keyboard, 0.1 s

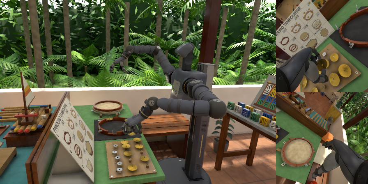R -170 253 1602, 0 100 0, -99 0 -17, 96, tips 15 -12 123, 21 106 124, 4 106 125, -13 107 122, -28 104 102. L -17 500 929, -3 100 0, 100 3 9, 23, tips 17 -20 107, 17 -72 108, 6 -45 64, -10 -41 58, -22 -42 52. Base. Camera 581, 1 26 97, 100 -4 0

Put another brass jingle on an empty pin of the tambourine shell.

L> a18 w17 x15
